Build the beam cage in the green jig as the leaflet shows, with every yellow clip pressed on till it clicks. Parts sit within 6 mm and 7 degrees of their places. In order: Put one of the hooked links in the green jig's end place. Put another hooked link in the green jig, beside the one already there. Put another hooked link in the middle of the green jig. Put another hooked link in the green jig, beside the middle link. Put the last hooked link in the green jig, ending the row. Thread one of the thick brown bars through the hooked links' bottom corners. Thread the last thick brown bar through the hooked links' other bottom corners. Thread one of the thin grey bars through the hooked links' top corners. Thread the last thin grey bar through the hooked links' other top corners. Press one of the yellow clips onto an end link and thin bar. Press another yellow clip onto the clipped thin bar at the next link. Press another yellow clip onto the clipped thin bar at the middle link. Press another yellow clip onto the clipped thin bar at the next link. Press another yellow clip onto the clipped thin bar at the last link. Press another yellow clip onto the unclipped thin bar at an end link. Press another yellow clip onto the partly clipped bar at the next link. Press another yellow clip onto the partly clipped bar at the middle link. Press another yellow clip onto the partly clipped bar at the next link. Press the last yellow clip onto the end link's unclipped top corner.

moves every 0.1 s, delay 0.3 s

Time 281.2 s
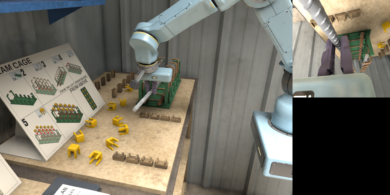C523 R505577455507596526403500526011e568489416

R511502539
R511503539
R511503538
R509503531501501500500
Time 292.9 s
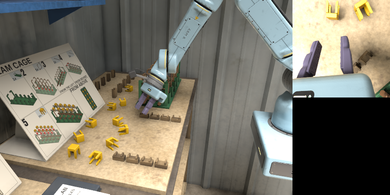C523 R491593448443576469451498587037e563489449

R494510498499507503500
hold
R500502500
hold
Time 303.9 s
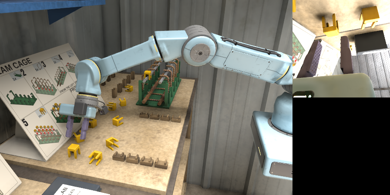C523 R451595406487586451596500474037e537532431

R495514493
R495513494
R496510495
R498505497
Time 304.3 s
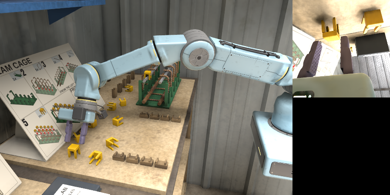C523 R450599404487586451596500474037e536537430

hold
hold
R500499501500500500463
hold
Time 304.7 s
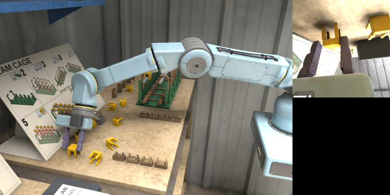C523 R449602402487586451596500474037e535540429

hold
hold
hold
hold
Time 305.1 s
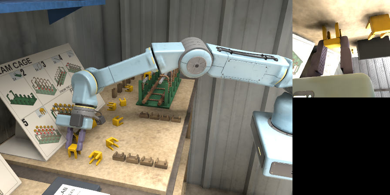C523 R449602402487586451596500474025e535540429

hold
hold
R500493500
R500486500
R500477502500502500500e504487496
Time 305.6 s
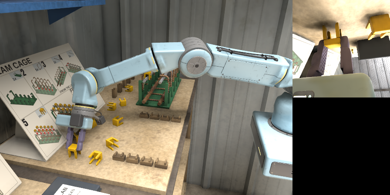C523 R449602402487586451596500474024e535540429

R502473506501505499500
R508472517503511498500
R514474530504517497500
R520474543504520496500
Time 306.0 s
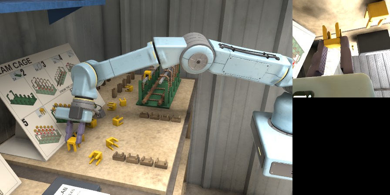C523 R449593404485586452595499470024e537534428

R523474550503520496500
R525475554503519497500
R526476554503518498500e523462507
R526477554502517499500e522467507
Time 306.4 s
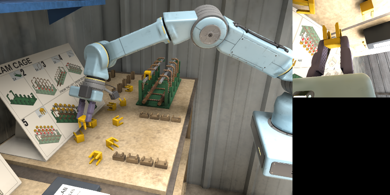C523 R457582421478590461583497444024e545512430

R526479554502516499500
R526481556502516499500
R527482555502516499500
R527483555501515499500
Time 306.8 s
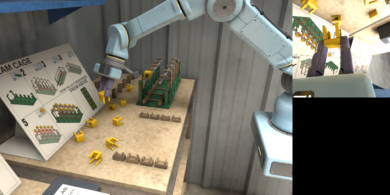C523 R469572445470591471565497424024e555497434

R527485557501516500500e516485514
R527488557500516501500e514487513
R528490556500517501500
R528493558500518501500
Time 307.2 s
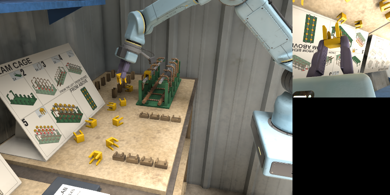C523 R481565470465592481545498411024e564488441

R528496557500518502500
R528499558500520503500e507496517
R528503557499522504500e504499516
R524508550499523505500e501501514
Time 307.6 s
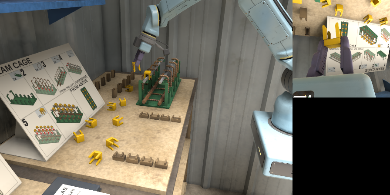C523 R493561495459591491519499402024e569484449

R520510542499524505500
R514511528499519504500
R507510515499512503500
R502506506
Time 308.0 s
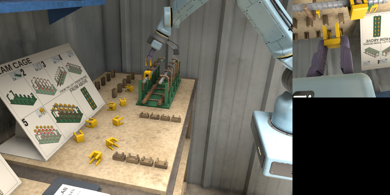C523 R504564517451587505484496401024e570484455

hold
R500500500500500500500
hold
R500501500
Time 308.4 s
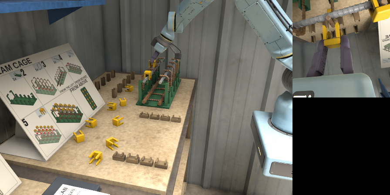C523 R506567522450586509474495404024e569485456

R500507500
R500513500
R500515500
R501514500
R501512500
R500511500
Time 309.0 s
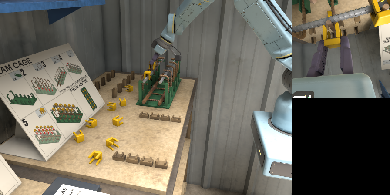C523 R506571522450586509474495404024e567486458

R500510499
R500513498
R500513499
hold
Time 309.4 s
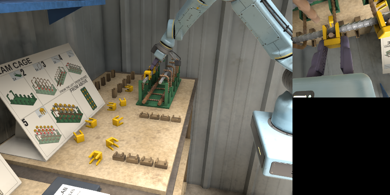C523 R506575522449585510474495404024e567487459

hold
R500507499
R500502499
R499501497501500499500
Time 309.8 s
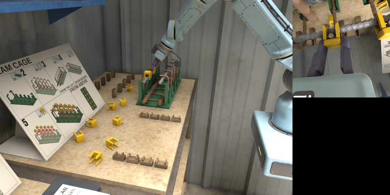C523 R506575522449585510474496404024e567487459

R499500494504500499500e497500489
R499500494504500498500
R499500494504500498500
hold
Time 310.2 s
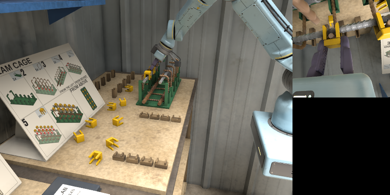C523 R505575521450586512474498404024e566487457

R500498498
R500498499
hold
hold
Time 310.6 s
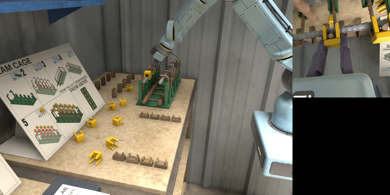C523 R505575519451586516473503404024e566487454

R500498499499500500510
R500498499499500500509
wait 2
R500501499
R500502498
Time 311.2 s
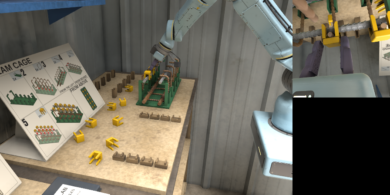C523 R505575519451586515474502404034e566486454

R499502498
hold
hold
hold
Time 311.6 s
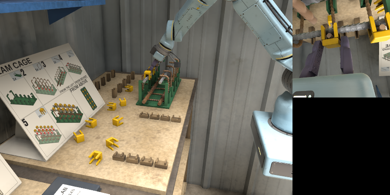C523 R505575519451586515473502404034e566487454

R501493500
R502485499
R503476497501498499500
R502474495503497497503
R497481487506493492500
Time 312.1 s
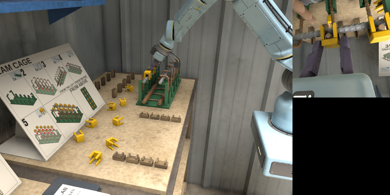C523 R505573518451586515473502404034e567485453

R490493476509488487500
R483506462511484483500e484513463
R478513451512482482500e480520456
R475518446510482482500e479525456
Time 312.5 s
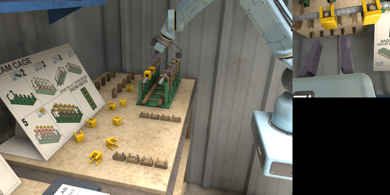C523 R505564514457589517482510402037e569484445

R474521446508483482500e479528460
R474524446507484483500e480531464
R474526446506484484500e481533469
R475527447504484483500e481535474
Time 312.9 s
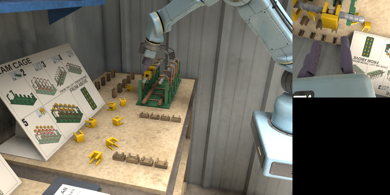C523 R495570493477594523513527405037e560494426

R475527448503484482500e480537480
R476530449503482481500e479541485
R478532451502481480500e478544492
R482530460500482479500e478545501
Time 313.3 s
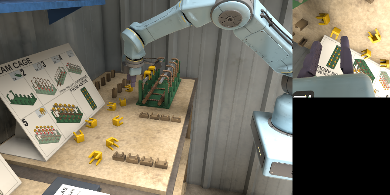C523 R484581469495596528543527414037e551509414

R487526470499483480500e479543507
R493521482498487485500
R497515491498492490500
R500507498499496496500
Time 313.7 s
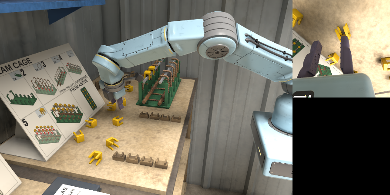C523 R475594449517593532572511431037e542529413

hold
R500499500500500500500
hold
hold
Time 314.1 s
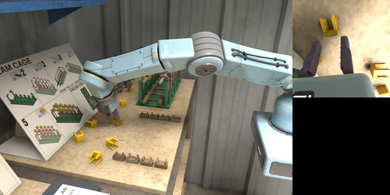C523 R474600446524591533580501440037e539534415

R501504502
R502509504
R502513506500501500500
R502514506
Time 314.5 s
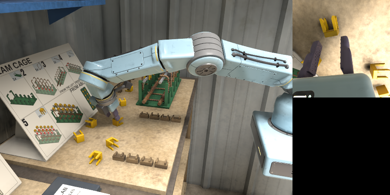C523 R474600446525591533580501440037e539535415

R502514506
R501510505
R501505503
hold
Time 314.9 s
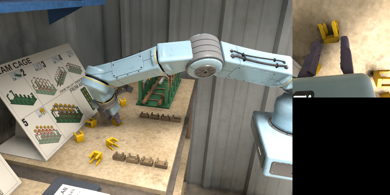C523 R475605448525591533579500439037e539537416

R500500500
R499500500500500500463
hold
hold
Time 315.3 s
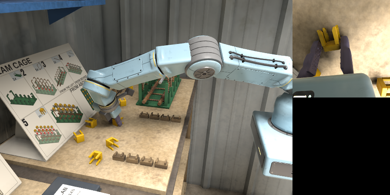C523 R475607449525591533579501439037e538537416

hold
hold
hold
hold
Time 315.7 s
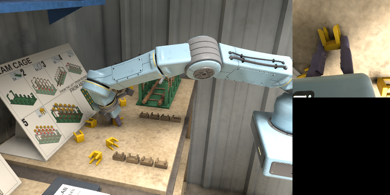C523 R475607449525591533579501439025e538537416

hold
R500493500
R500485501500500501500
R500478502501501505500
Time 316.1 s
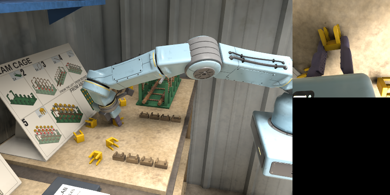C523 R475607449525591533579500439025e538537416

R500476505503503509500e511478488
R502476510505505517500e518472477
R503478515506507524500e523467473
R505476521506508527500e525465477
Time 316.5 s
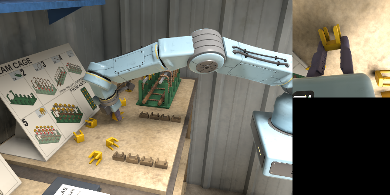C523 R475599451519592534577508437024e541530414

R506475526505507528500e525466482
R508474529504507528500
R511470533503507529500
R513468537502507529500
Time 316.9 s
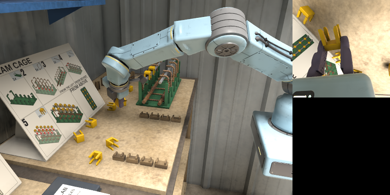C523 R477589459487590541561540431024e552515404

R514468539501507528500
R513470539500506525500
R514472540498505523500
R515476538497504520500
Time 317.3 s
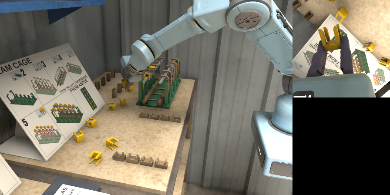C523 R482576475455577546530562427024e562498408

R513479533497502517500e526469562
R511482529496501515500
R511485528496501514500
R512487529495502513500
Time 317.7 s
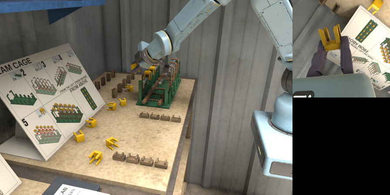C523 R489565492437561548505564424024e573481434

R512488529494501512500e517492537
R513490530493501512500
R514493531492501512500
R515495534491501511500e516500536
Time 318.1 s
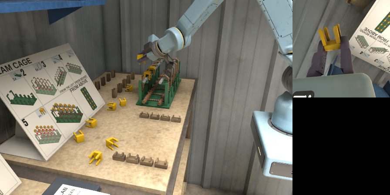C523 R494558504427551545491558419024e582475454

R515498534490500511500e514502533
R515501534488500511500e513504535
R516506536485501510500e515507540
R516510536483501509500
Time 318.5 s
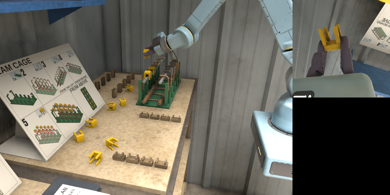C523 R500556519419543540481544413024e588475469

R515514533481501508500
R513517526479501507500
R509516519482501505500
R506513511488501503500
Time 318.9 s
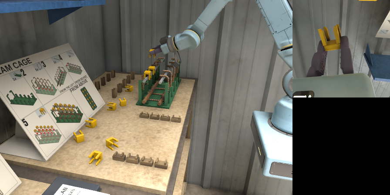C523 R507560534414540531475518405024e595479488

R503509504493500501500
hold
R500501500
hold
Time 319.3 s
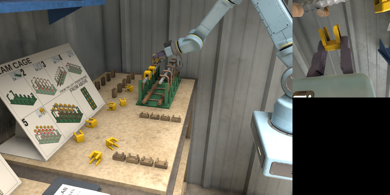C523 R510566540412541523474497404024e600484499

hold
R500507501
R500513502
R499515501
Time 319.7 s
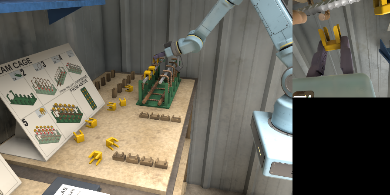C523 R510566540412542523474497404024e600484499

R500513500
R500512500
R500511500
R500510499
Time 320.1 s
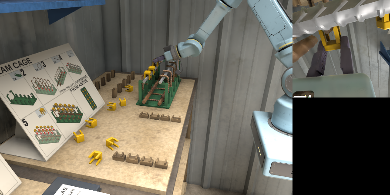C523 R510572540412542523474497404024e597487502

R500510499
R500510500
hold
hold
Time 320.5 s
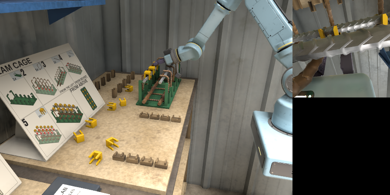C523 R510574540412540523474498403024e596489503

R500505501
R500502501
R500500500
R500499499
R500499499501500500500
hold
